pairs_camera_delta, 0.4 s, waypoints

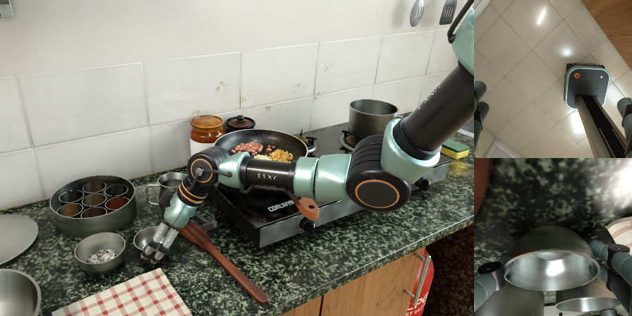R -178 187 887, -53 73 43, -9 45 -89, 76, tips 0 -49 145, 12 43 147, -12 45 146. L -173 195 32, -1 89 45, 26 -43 86, 126, tips 0 75 145, 12 -74 147, -12 -74 147. Camera 599, 1 -89 -45

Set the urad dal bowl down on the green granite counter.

R: position x=+0 y=-2 z=-1 rotation rx=+0.1 ry=+0.0 rz=+0.0 grip=+9 thumb thumb_x=+0 thumb_y=-5 thumb_z=+0 index index_x=+0 index_y=+5 index_z=+0 middle middle_x=+0 middle_y=+5 middle_z=+0 | L: position x=+0 y=+0 z=+0 rotation rx=+0.0 ry=+0.0 rz=+0.1
